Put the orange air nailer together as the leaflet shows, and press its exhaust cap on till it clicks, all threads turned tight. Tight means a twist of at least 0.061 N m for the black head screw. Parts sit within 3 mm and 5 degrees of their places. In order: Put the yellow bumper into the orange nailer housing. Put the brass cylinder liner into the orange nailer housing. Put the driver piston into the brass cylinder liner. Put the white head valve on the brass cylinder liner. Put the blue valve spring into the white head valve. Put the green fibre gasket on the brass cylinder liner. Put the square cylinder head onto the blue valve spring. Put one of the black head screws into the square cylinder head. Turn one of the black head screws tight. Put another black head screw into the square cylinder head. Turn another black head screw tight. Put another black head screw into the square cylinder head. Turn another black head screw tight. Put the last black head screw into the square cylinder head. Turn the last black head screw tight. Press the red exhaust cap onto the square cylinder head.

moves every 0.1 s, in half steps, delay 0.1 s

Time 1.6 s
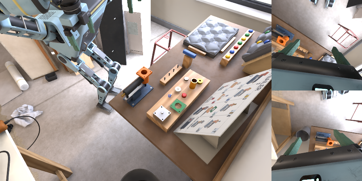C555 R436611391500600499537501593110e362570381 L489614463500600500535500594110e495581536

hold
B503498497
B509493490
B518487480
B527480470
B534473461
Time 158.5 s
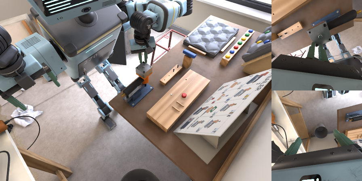C555 R412611323499600499570501572110e340570343 L497653400500600500403500476014e547613455

L501500499501392499500
L500500500501392499500e496474507
L500498500500392500500
L500500500500392500500
L500500500501394499500e494476506
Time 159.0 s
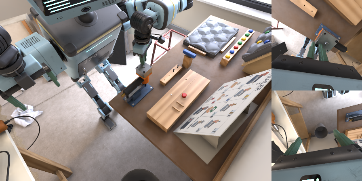C555 R412611323499600499570501572110e340570343 L497653399500600500478500402014e546606457

L500500500501394499500
L500500500500392500500
L500500500500392500500
L500500500501392499500
L500500500501394501500
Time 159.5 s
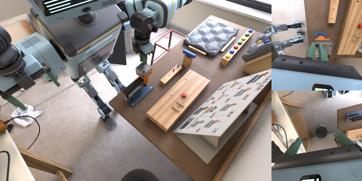C555 R412611323499600499570501572110e340570343 L497653399500600500563500422014e545602459

L500500500500394500500
L501500501501392499500e490470507
L500500500501392499500
L500498500500392500500
L500500500500394500500e489472508
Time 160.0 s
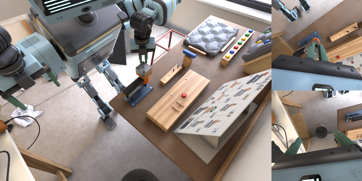C555 R412611323499600499570501572110e340570343 L497653399500600500599500512014e543595460

L500500500500394500500
L500500500500392500500
L500500500500392500500e486472505
L500500500500394500500
L500500500500394500500
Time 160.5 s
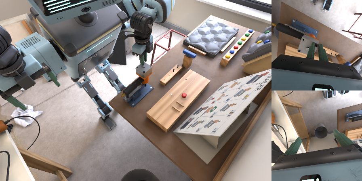C555 R412611323499600499570501572110e340570343 L497653399500600500543500590014e540588462

L500500500500396500500
L500498500500420500500
L500500500500462500500
L500500500
hold
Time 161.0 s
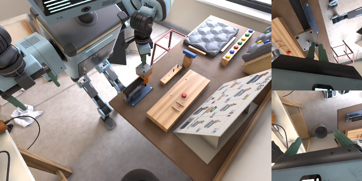C555 R412611323499600499570501572110e340570343 L497653399500600500478500598014e537583463

L500500500500500500486
hold
hold
hold
L499500501501526501500e516530493
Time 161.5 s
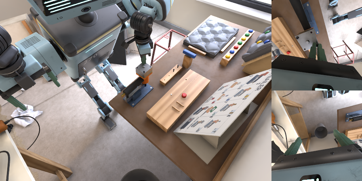C555 R412611323499600499570501572110e340570343 L497653399500600499478501598007e537583463

L499500501501568501500e536568485
L499500501500598500500
L499500501500608500500
L499500501500608500500
L499500501500606503500
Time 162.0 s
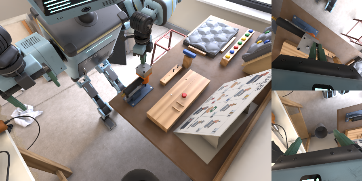C555 R412611323499600499570501572110e340570343 L497653399501600500549500587007e543595460

L499500501500608503500e509526495
L500500503500608500500
L500500503500608500500
L500500503500608500500e503510497
L500500503500608500500
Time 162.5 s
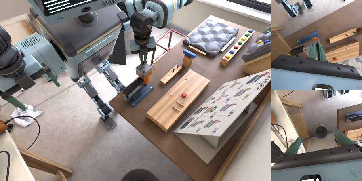C555 R412611323499600499570501572110e340570343 L497653399500600500600500505007e545602458

L500500503500606500500e504516496
L500500503500606500500
L500498503500608500500e504522493
L500498503500608500500
L500498503500608500500e503522492
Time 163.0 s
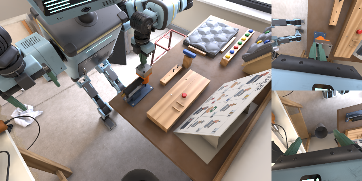C555 R412611323499600500570501572110e340570343 L497653399500600500558500418007e546607457

L500498503500608500500
L500498503500608500500e503518494
L500498503499608501500
L499498501499608501500
L499498501500606500500e502516493
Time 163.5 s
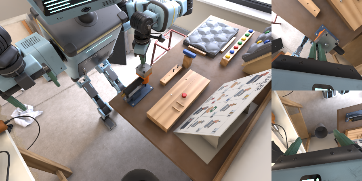C555 R412611323499600499570501572110e340570343 L497653399500600500461500408007e547613455

L499498501500606500500
L499498501500608500500
L499498501499608501500e501504499
L499498501499606501500e501492504
L499498501499606501500
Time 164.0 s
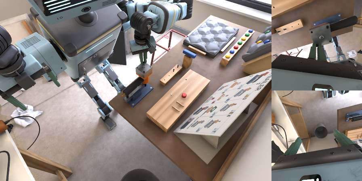C555 R412611323499600499570501572110e340570343 L497653399500600500401500483007e548617453

L499498501500584500500e501512496
L499498501500542500500
hold
hold
hold
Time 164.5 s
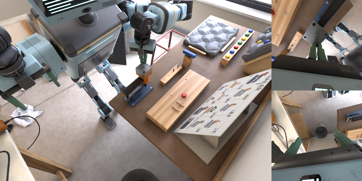C555 R412611323499600499570501572110e340571343 L497653399500600500405500531007e548618453

L499498501500498500510
L499498501500498500507
hold
hold
L501500499501476501500
L500500500501434501500
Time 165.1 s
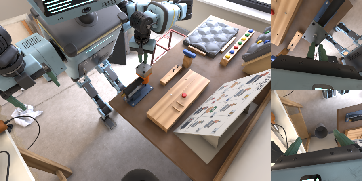C555 R412611323499600499570501572110e340571343 L497653400500600500405500531014e548618453

L500500500500404500500e500476511
L500500500501394499500
L500498500501392499500
L500500500501392499500e498480507
L500500500500392500500
